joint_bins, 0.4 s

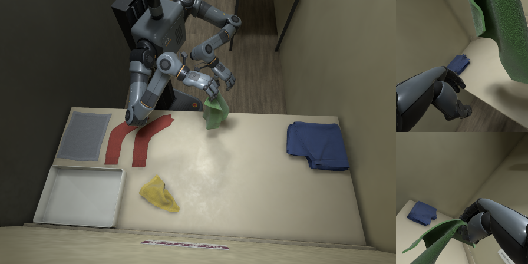R joints 22 64 18 143 51 -91 43, 496 -291 448, 49 0 -87, 87 0 49, 0, tips 17 47 119, 25 60 125, 6 58 124, -13 53 121. L joints 66 27 -66 124 29 -105 88, 474 -88 232, 14 -1 -99, -99 9 -14, 43, tips 17 -17 124, 26 -76 125, 6 -77 124, -15 -77 121. Torso joints 643. Base. Camera 689 -738 1196, -21 33 -92, 89 46 -4

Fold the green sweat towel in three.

128 128 127 128 128 128 128 0 128 128 128 128 128 128 128 128 128 128 128 128 128 128 128 128 128 128 128 112 128 128 128 128 128 128 128 128 128 128 128 128 128 128 128 77
